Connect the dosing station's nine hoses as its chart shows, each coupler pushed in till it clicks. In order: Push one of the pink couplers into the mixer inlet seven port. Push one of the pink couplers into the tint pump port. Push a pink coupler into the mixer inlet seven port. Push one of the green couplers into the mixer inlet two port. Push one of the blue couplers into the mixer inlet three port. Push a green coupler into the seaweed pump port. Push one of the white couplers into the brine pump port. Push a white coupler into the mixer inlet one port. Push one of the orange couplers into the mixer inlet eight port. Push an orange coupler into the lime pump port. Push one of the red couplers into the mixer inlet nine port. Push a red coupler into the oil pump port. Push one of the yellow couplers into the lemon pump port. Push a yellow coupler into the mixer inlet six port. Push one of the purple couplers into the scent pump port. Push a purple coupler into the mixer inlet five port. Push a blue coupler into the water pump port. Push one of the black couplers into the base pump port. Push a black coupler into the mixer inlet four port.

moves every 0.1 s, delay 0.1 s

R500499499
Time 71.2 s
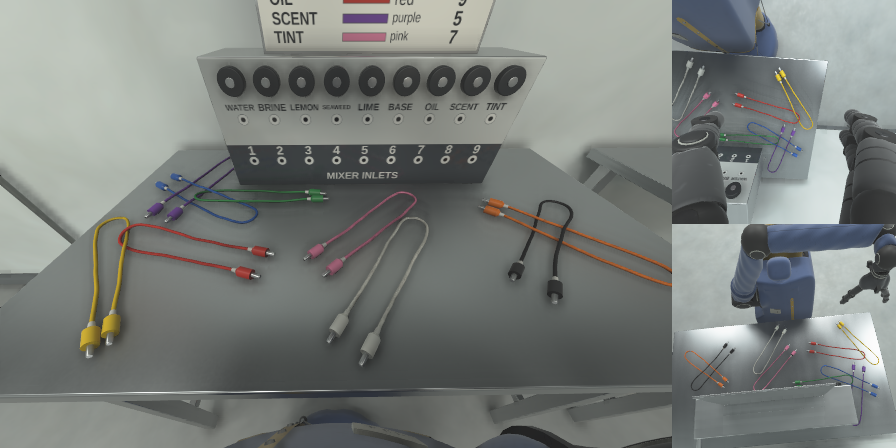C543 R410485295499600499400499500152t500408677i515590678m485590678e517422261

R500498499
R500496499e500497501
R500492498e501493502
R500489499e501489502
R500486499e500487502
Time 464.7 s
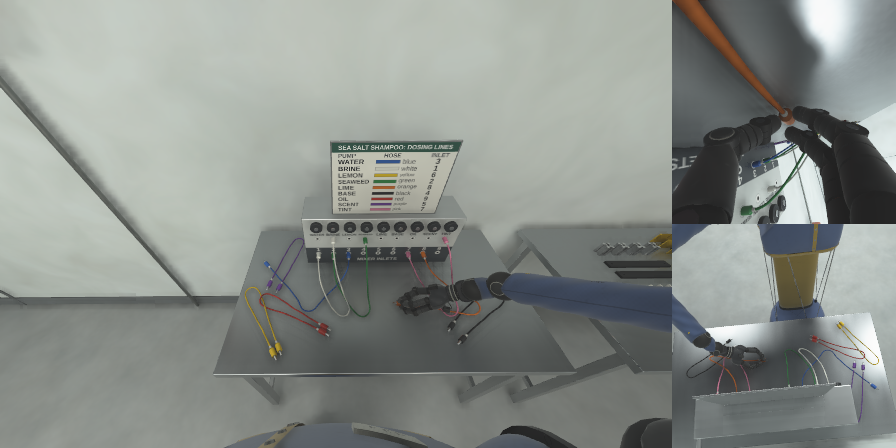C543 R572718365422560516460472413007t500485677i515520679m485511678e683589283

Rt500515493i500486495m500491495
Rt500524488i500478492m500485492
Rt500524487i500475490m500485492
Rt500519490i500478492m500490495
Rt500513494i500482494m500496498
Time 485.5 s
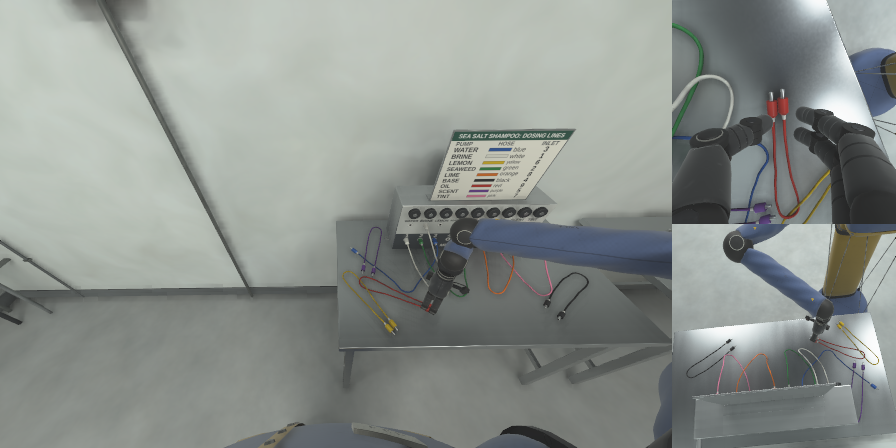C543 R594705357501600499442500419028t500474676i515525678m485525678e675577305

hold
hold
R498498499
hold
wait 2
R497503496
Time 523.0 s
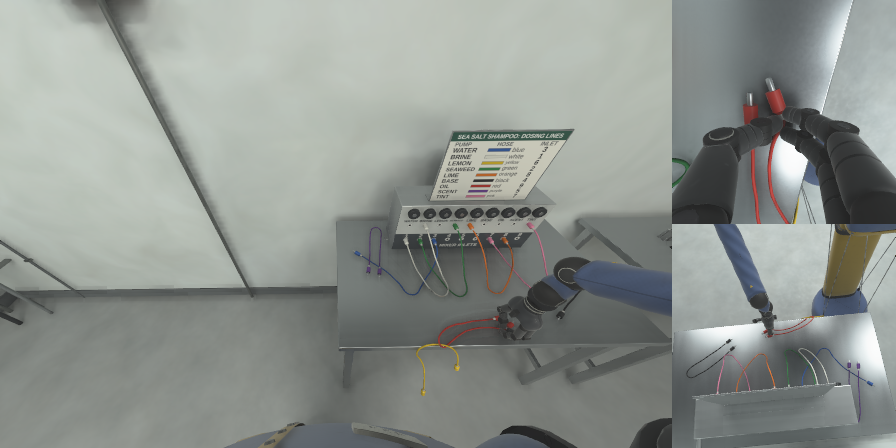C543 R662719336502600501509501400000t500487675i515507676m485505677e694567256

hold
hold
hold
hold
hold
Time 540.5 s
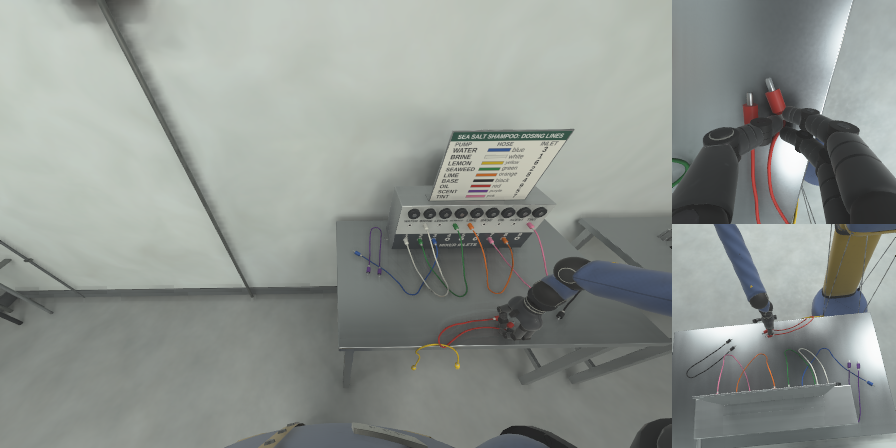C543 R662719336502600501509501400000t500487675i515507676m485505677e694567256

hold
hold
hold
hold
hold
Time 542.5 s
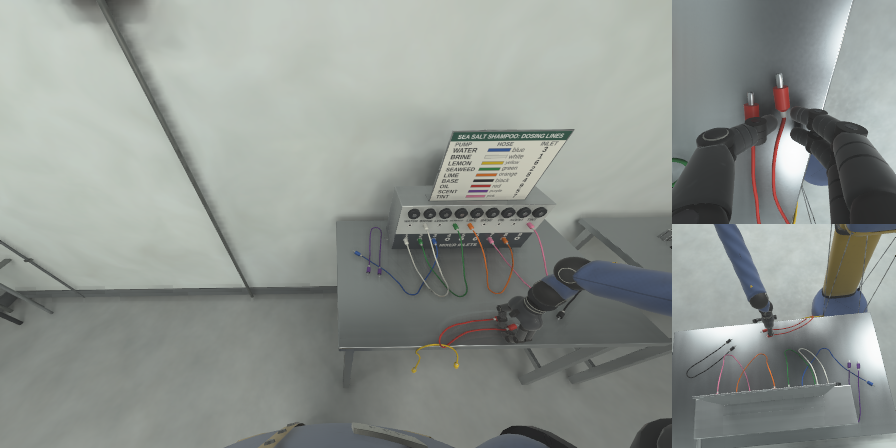C543 R662719336502600501509501400016t500480676i515517678m485520678e694567256

R494499498t500510497i500493498m500492498
R494499498t500511496i500492498m500491498
Rt500497501i500503501m500501501
R497498498t500493503i500506502
Rt500492503
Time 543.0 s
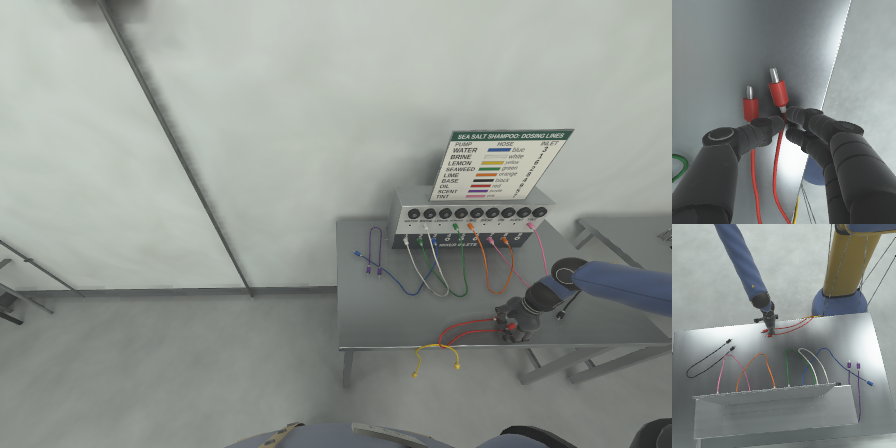C543 R660719336502600501509501400004t500486675i515513677m485514677e694567257

hold
hold
hold
hold
Rt500498500m500502501
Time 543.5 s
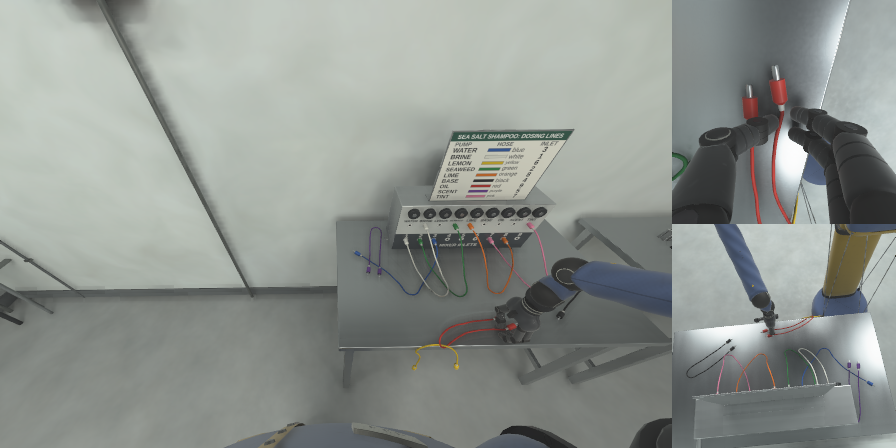C543 R660719336502600501509501400012t500482677i515517678m485517678e694567256

hold
hold
hold
Rt500501500
hold
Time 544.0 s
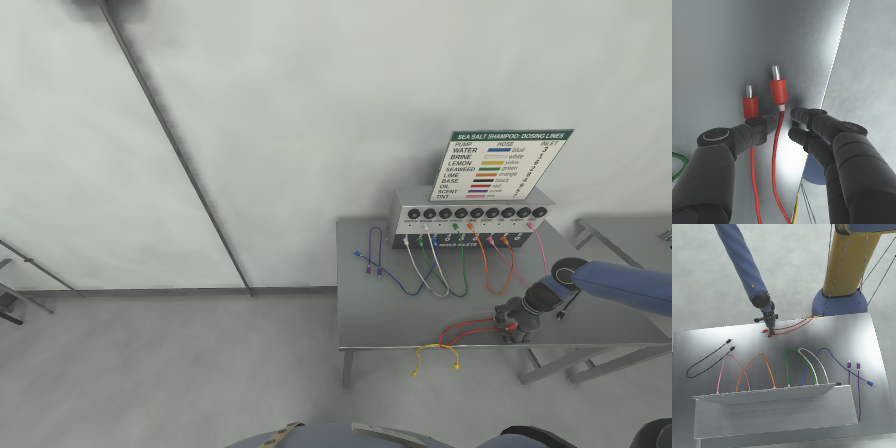C543 R660719336502600501509501400014t500480676i515517678m485517678e694567256

hold
hold
hold
hold
Rm500502501
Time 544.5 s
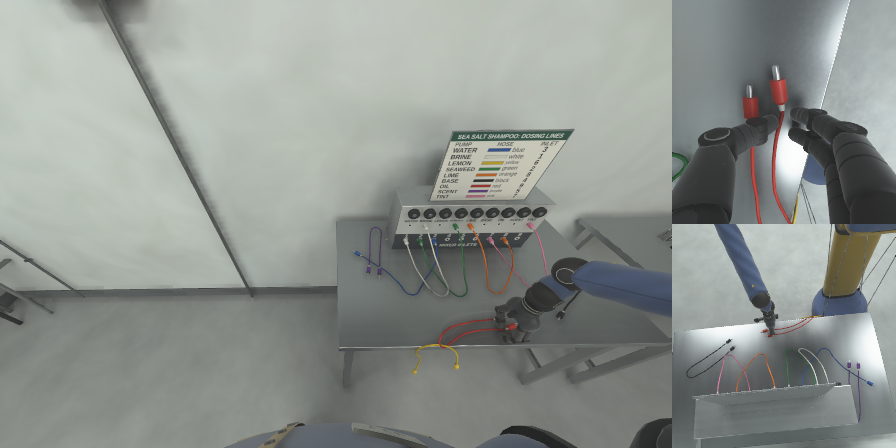C543 R660719336502600501509501400013t500481676i515517678m485517678e694567256

hold
Rt500493500i500507500m500510501
Rm500512500
Ri500506500m500512500
Rm500509500
R499497499t500499500m500506501
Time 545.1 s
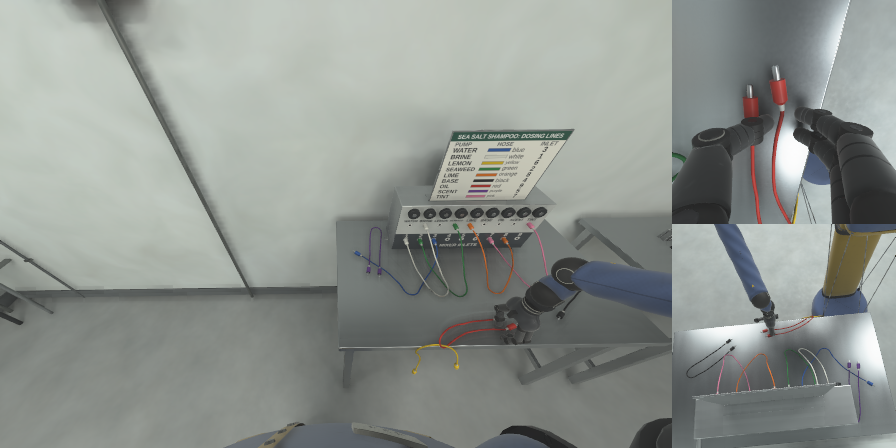C543 R660719336502600501509501400026t500475676i515523678m485526678e694567256

R499492499m500503501
R499485500m500498500
R499478499500501500500m500495500
R497474499m500494500
R493472499500501500500m500496500
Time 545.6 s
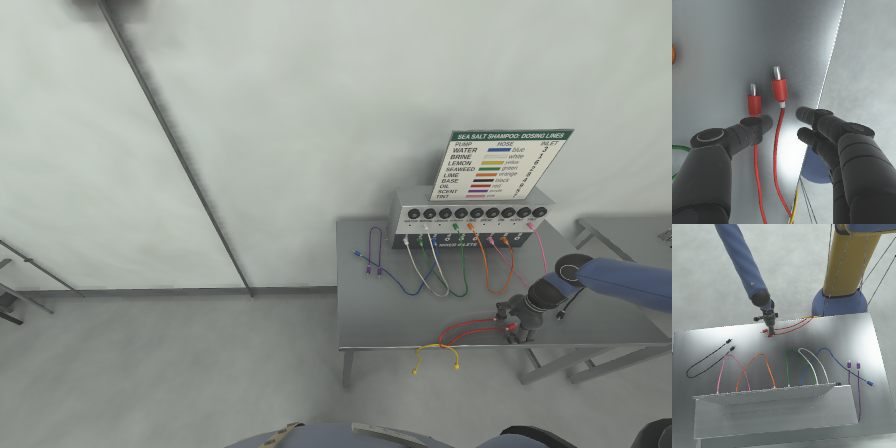C543 R660713336502600501508501400029t500474676i515524678m485528678e694565254

R486473499500502500500
R479476498499502500500
R473479499499502500500
R468483499499503500500
R465486498500503500500
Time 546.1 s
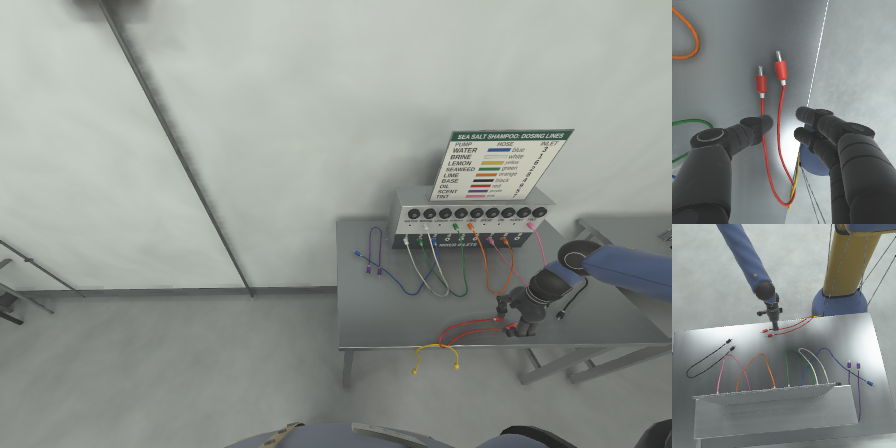C543 R651701336502600501505501400027t500474676i515524678m485525678e695563252

R463488498500503500500
R463489497500503500500e497503516
R462490497500503500500e495502521
R462489498500503500500
R460489498499503500500
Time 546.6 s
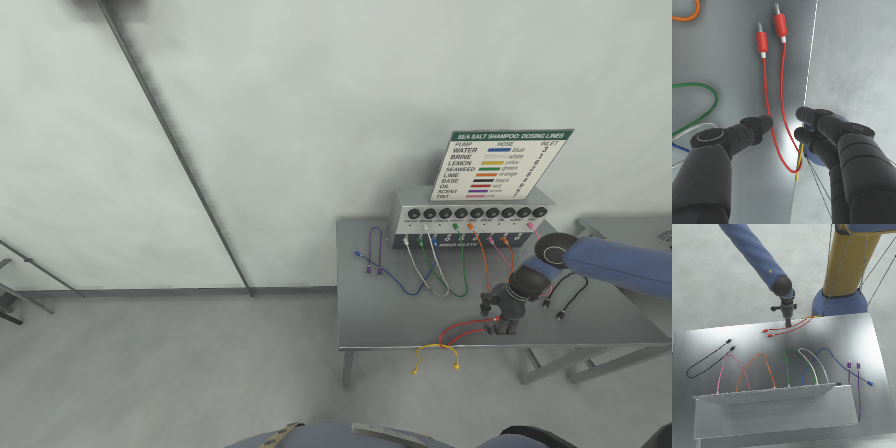C543 R630694335502600501498501400027t500474676i515524678m485525678e693565263

R464490497499502500500
R471493498500502500500
R482495498
R491497498
hold
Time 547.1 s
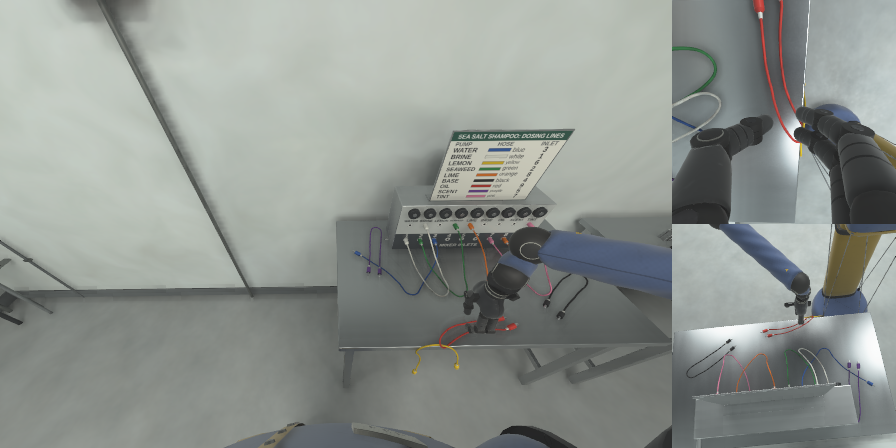C543 R616691334502600501495501400027t500474676i515524678m485525678e691567270

hold
hold
R499498499
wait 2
R499498500
hold
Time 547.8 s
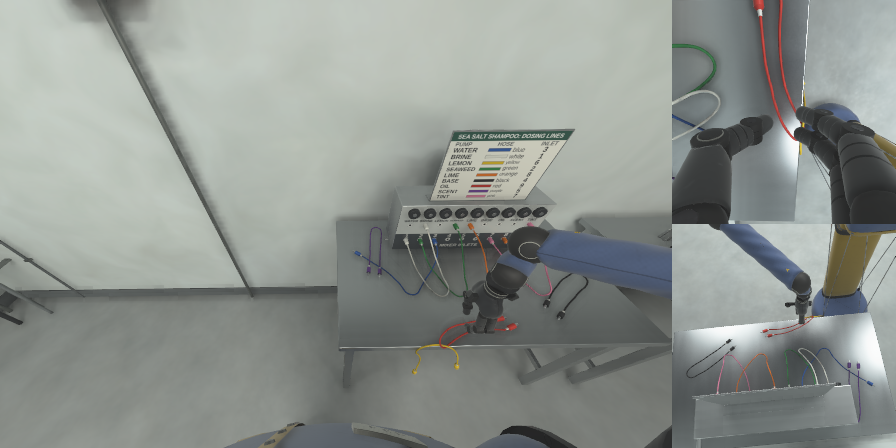C543 R615690334502600501495501400027t500474676i515524678m485525678e691567271

hold
hold
B497502500
B489507500
R498498497500500500500 B476515500
B465522500
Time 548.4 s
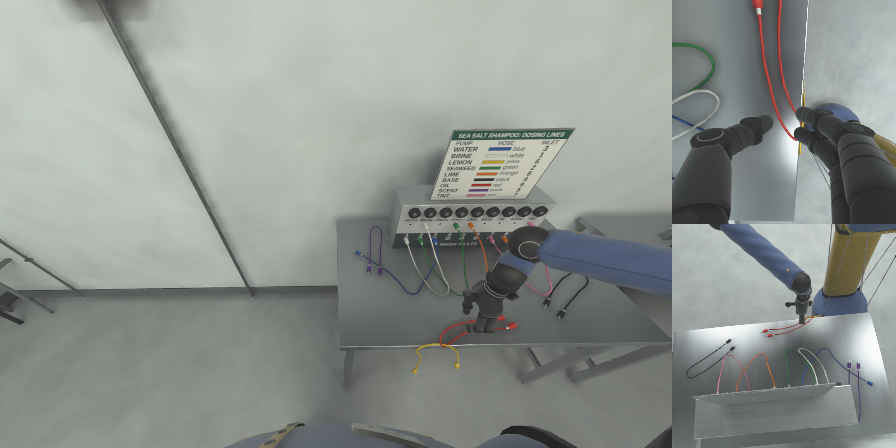C543 R615691333502600500495500400027t500474676i515524678m485525678e690567269

B457527500
R497496497 B454529500
B455528500
B461525500
B471519500
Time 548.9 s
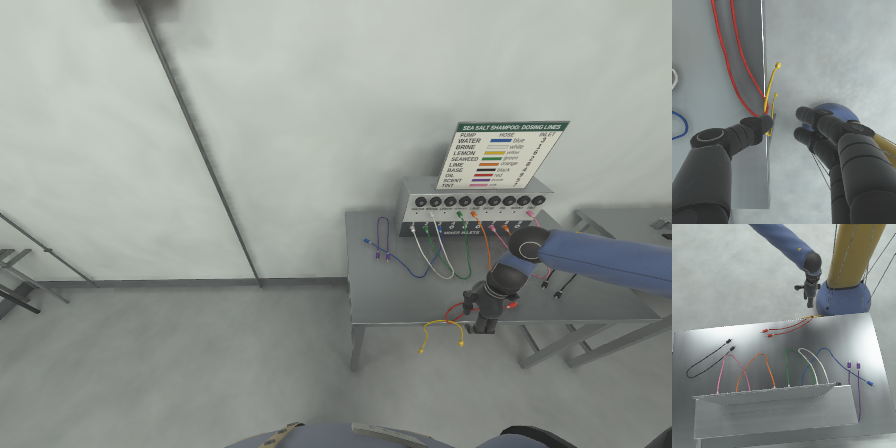C543 R615689334502600501495501400027t500474676i515524678m485525678e692567272

B483511500
hold
hold
hold
hold
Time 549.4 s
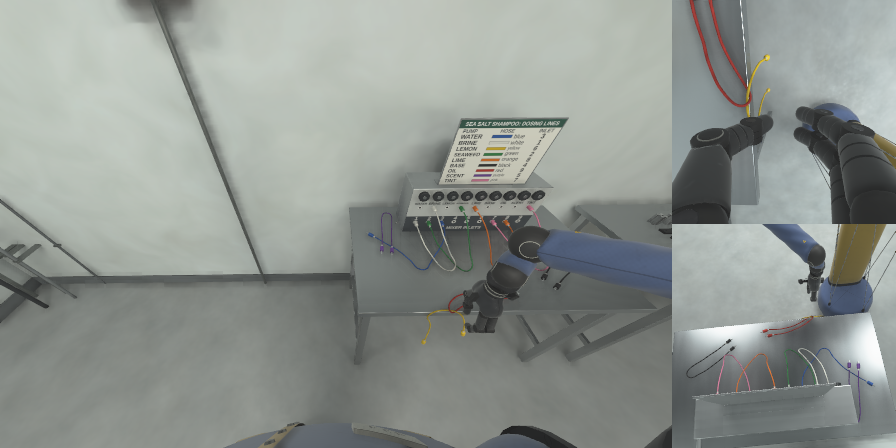C543 R616691335502600500495500400027t500474676i515524678m485525678e691567271

hold
hold
hold
hold
hold
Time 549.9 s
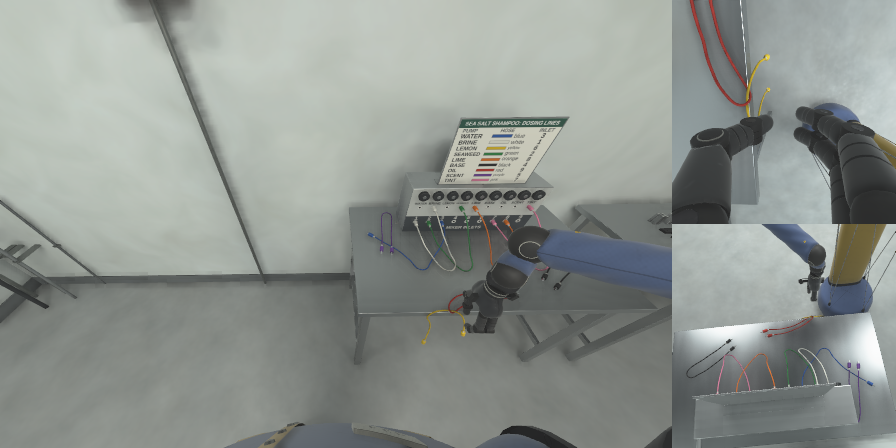C543 R615690334502600501495501400027t500474676i515524678m485525678e691567271

R496502505502500499500
R492506510505500498500
R488510516507499496500
R486512520508499495500
R485514522509499495500
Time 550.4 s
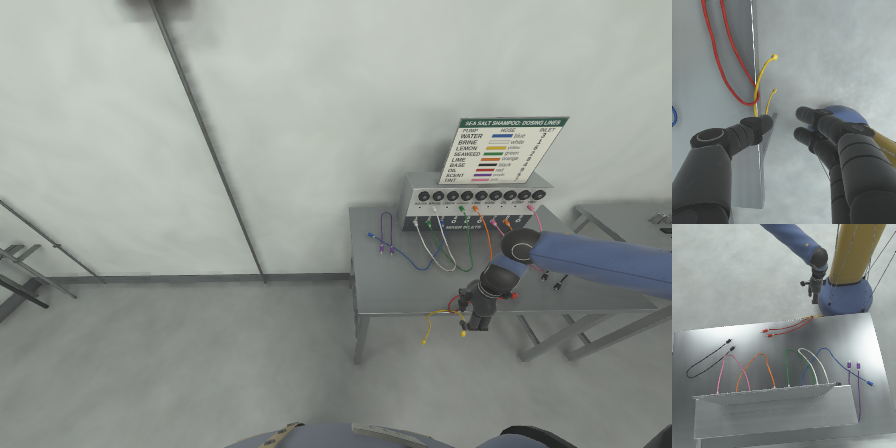C543 R612694340506600508496508400028t500474676i515524678m485525678e688571278

R486516521509499495500
R487517519509499496500
R488518517510499496500
R490520513509500496500
R492521508508500496500e494513508
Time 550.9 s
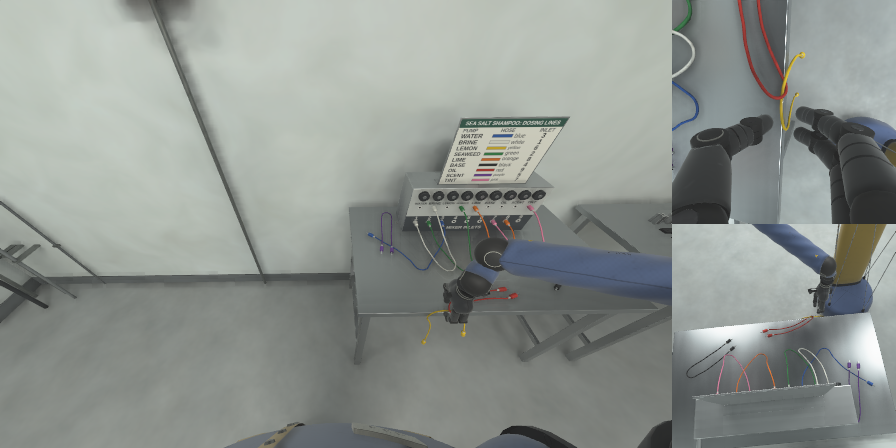C543 R607703351513597522498522402028t500474676i515524678m485525678e684578286

R496517503506499497500
R498512500504499498500
R499505498
R499500498
hold
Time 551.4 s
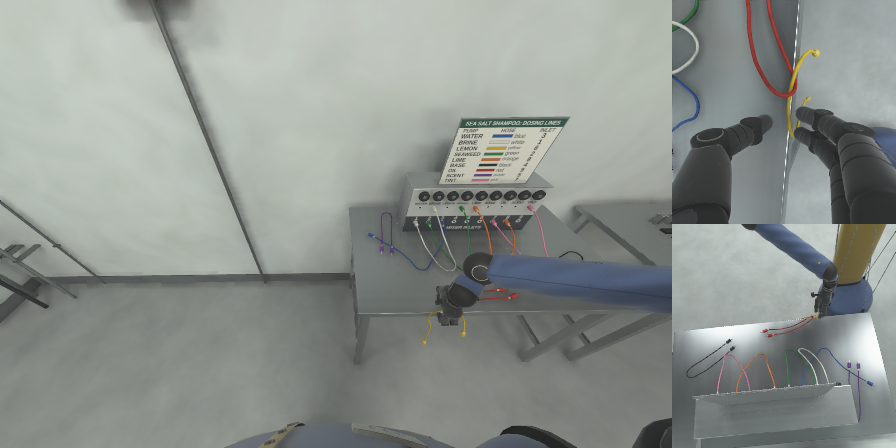C543 R605712354518594530500530405028t500474676i515524678m485525678e682583290

hold
R499503500
R500508500
R500511500
R500513500
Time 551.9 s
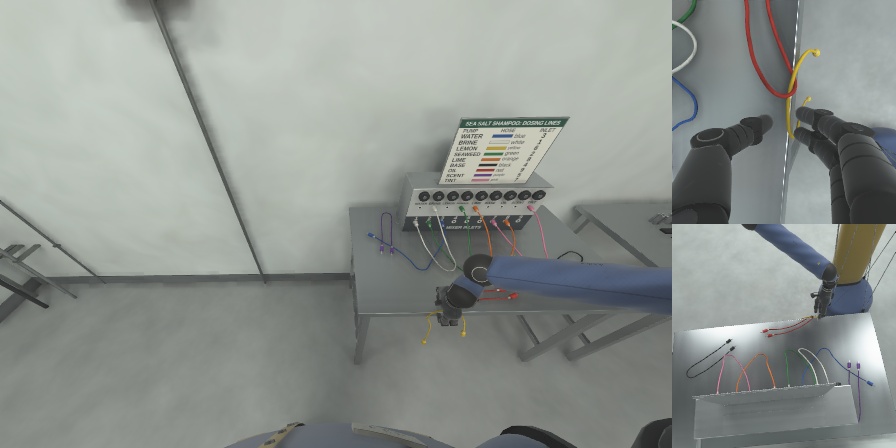C543 R606714354518594530500531405028t500474676i515524678m485525678e682584290

R500512500
R499510499
R499507499
R499504499
hold
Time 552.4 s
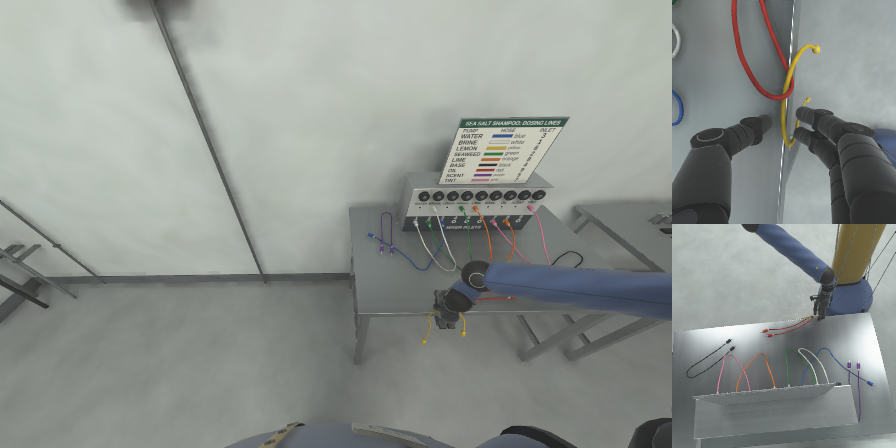C543 R606720354518594530500531405028t500474676i515524678m485525678e681587290

R498499499
hold
hold
Rt500504500i500496500m500495500
Rt500505500i500495500
Ri500495500m500495500
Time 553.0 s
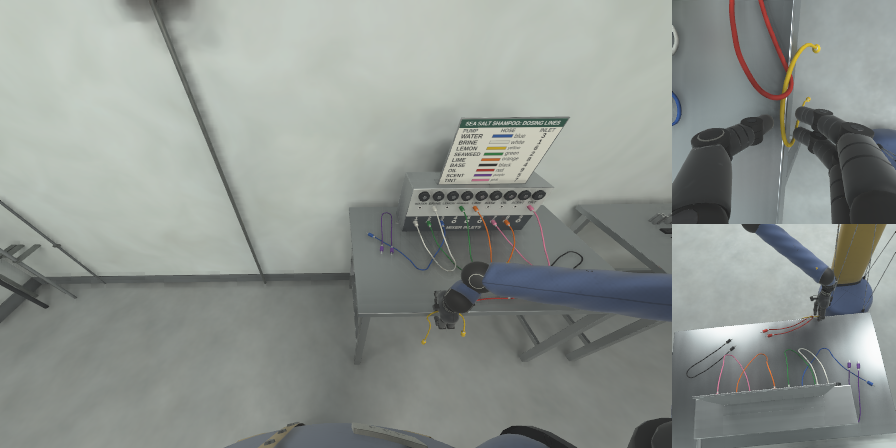C543 R606721354518594530500531405024t500476676i515523678m485522678e681587290

Rt500505500i500495500m500494500
Rt500505500i500495500m500495500
Ri500495500m500494500
Rt500505500i500495500m500494500
Rt500505500i500495500m500494500
